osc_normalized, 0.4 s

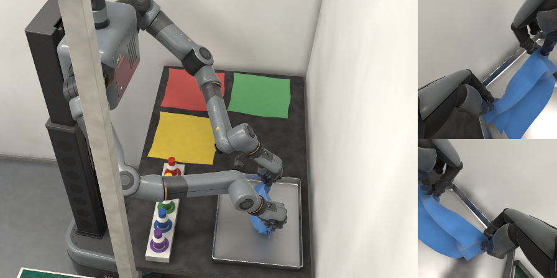R 681 -276 80, 4 1 -100, 94 35 4, 0, tips 16 35 123, 24 51 124, 6 52 125, -14 43 56. L 648 -107 80, 3 0 -100, -100 -1 -3, 0, tips 15 -36 124, 24 -50 125, 6 -50 124, -14 -42 56. Base. Camera 650 -1233 1492, -13 66 -74, 98 22 2

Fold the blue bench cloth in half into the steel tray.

[0.074, 0.009, 0.226, 0.023, -0.176, -0.016, 1.00, 0.000, 0.000, 0.000, 0.000, 0.000, 0.000, 0.000, 0.000, 0.000, 0.000, 0.000, 0.000, 0.076, 0.007, 0.220, 0.012, -0.181, -0.014, 0.99, 0.000, 0.000, 0.000, 0.000, 0.000, 0.000, 0.000, 0.000, 0.000, 0.000, 0.000, 0.000, 0.000, 0.000, 0.000]
